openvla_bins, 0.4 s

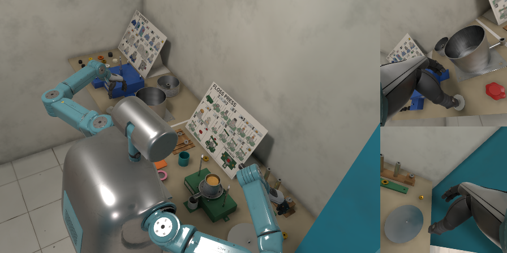R 269 295 1175, -10 74 66, 99 4 10, 80, tips 15 -1 124, 24 94 125, 7 94 125. L -386 -180 1769, -9 73 68, -60 50 -63, 80, tips 15 1 124, 24 -94 125, 6 -94 126. Base. Camera 1264, 10 -73 -68

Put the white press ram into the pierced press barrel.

128 128 128 128 128 128 213 128 128 128 128 128 128 128 128 128 95 154 176 131 113 112 213 128 128 128 128 128 128 128 128 128 128 128 128
